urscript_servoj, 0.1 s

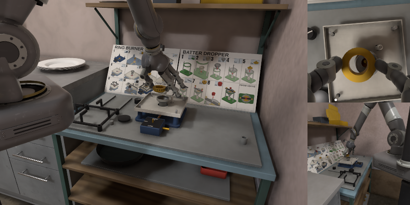R joints 8 24 15 123 2 13 63, 601 85 933, 37 16 -92, 39 -92 0, 53, tips 0 -40 175, 30 99 175, 0 37 177, -30 99 175. Torso joints 770. Base. Camera -9 -561 1231, 61 68 -39, 75 -66 2
servoj([0.1334, 0.4268, 0.2588, 2.1460, 0.0432, 0.2185, 1.1056])
rq_move(166)
set_thumb([0.000, -0.040, 0.175])
set_index([0.030, 0.099, 0.175])
set_middle([0.000, 0.037, 0.177])
set_ring([-0.030, 0.099, 0.175])
set_torso([0.770])
set_base([0.000, 0.000, 0.0000])

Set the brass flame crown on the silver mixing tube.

servoj([0.1021, 0.4366, 0.1976, 2.1585, 0.0740, 0.1640, 1.1754])
rq_move(190)
set_thumb([0.000, -0.014, 0.168])
set_middle([0.000, -0.001, 0.164])
set_base([0.000, 0.000, 0.0004])
